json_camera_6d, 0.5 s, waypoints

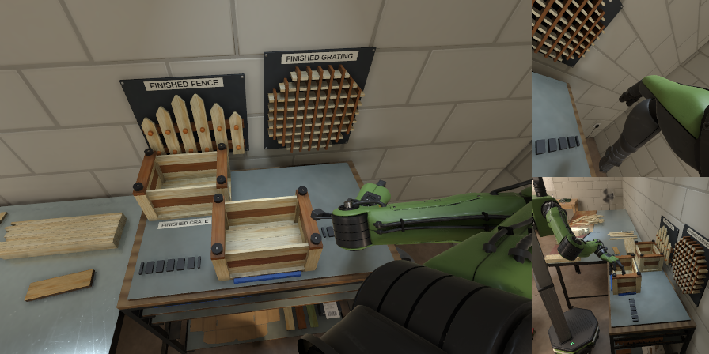R 269 84 662, 36 43 83, 49 -84 23, 96, tips 15 -10 124, 24 103 125, 6 104 125, -10 40 66. Base. Head -35 47. Camera 1685, 0 -68 -73
{"arm": {"position": [0.269, 0.084, 0.662], "rotation": [-0.794, -0.321, 0.516, 0.488, -0.843, 0.226], "gripper": 0.096, "thumb": [0.015, -0.010, 0.124], "index": [0.024, 0.103, 0.125], "middle": [0.006, 0.104, 0.125], "ring": [-0.010, 0.040, 0.066]}, "base": [0.000, 0.000, 0.000], "head": [-0.614, 0.819]}

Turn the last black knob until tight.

{"done": true}
